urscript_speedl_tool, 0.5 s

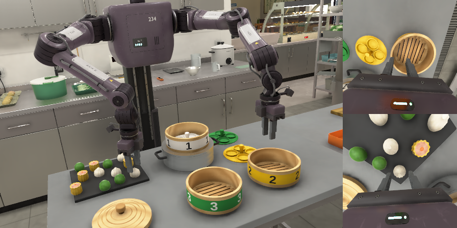R -188 527 950, 0 100 0, 38 0 92, 48. L 323 440 955, 0 100 0, 30 0 -96, 33. Base. Camera 584, -3 33 94, 100 8 0

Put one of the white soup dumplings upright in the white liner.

speedl(in_tool([0.000, 0.001, 0.043, 0.00, 0.00, 0.00]), a=5) # right
rq_move(143) # right
speedl(in_tool([0.000, 0.000, 0.000, 0.00, 0.00, 0.00]), a=5) # left
rq_move(179) # left
set_base([0.000, 0.000, 0.000])
